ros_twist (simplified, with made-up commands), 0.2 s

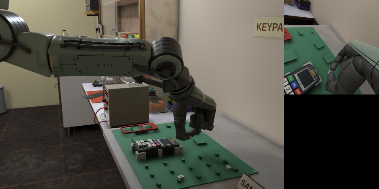R 575 67 42, 2 2 -100, 78 63 3, 0, tips 22 42 129, 24 68 131, 8 53 78, -13 51 69. Base. Camera 397 -592 342, 7 96 -26, 100 -8 -1

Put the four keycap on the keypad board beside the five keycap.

twist: {linear: {x: -0.073, y: 0.015, z: 0.000}, angular: {x: 0.03, y: 0.05, z: 0.69}}
gripper: {position: 0.000}
thumb: {thumb_x: 0.000, thumb_y: 0.000, thumb_z: 0.000}
index: {index_x: 0.000, index_y: 0.000, index_z: 0.000}
middle: {middle_x: 0.000, middle_y: 0.000, middle_z: 0.000}
ring: {ring_x: 0.000, ring_y: 0.000, ring_z: 0.000}
cmd_vel: {linear: {x: 0.000, y: 0.000}, angular: {z: 0.00}}
